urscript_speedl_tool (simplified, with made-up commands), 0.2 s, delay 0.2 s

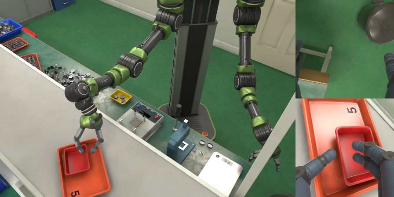R -241 855 556, -16 70 -70, -92 -36 -15, 26, tips 0 -23 145, 12 20 146, -12 20 147. L 632 1216 700, -1 100 -5, 89 -1 -45, 126, tips 0 75 145, 12 -74 147, -12 -74 147. Camera 1201, 0 71 70, 100 0 0

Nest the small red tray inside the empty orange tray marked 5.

right: speedl(in_tool([-0.002, -0.023, -0.130, -0.28, 0.03, 0.18]), a=5)
right: rq_move(46)
right: set_thumb([0.000, -0.082, 0.001])
right: set_index([0.000, 0.076, 0.002])
right: set_middle([0.000, 0.075, 0.002])
left: speedl(in_tool([0.000, 0.000, 0.000, 0.00, 0.00, 0.00]), a=5)
left: rq_move(0)
left: set_thumb([0.000, 0.000, 0.000])
left: set_index([0.000, 0.000, 0.000])
left: set_middle([0.000, 0.000, 0.000])
